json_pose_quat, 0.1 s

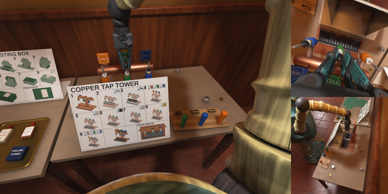R 696 -177 990, 0 0 -100, 24 97 0, 18. Base. Camera 125 -33 1321, 66 -29 -69, -40 -92 0
{"arm": {"position": [0.696, -0.177, 0.990], "rotation": [0.001, 0.120, 0.993, 0.000], "gripper": 0.018}, "base": [0.000, 0.000, 0.000]}

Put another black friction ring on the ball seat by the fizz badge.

{"arm": {"position": [0.697, -0.177, 0.967], "rotation": [0.000, 0.120, 0.993, 0.000], "gripper": 0.000}}
